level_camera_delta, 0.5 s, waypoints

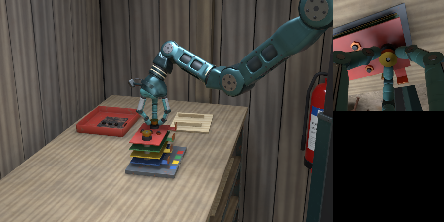R -44 571 1482, 0 100 1, 87 0 50, 28, tips 0 -23 151, 19 11 151, -19 11 152. Base. Camera 1555, 0 34 94, 100 0 0

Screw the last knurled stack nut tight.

R500500500499501500482t500508497i488493494m512492495 B500500500
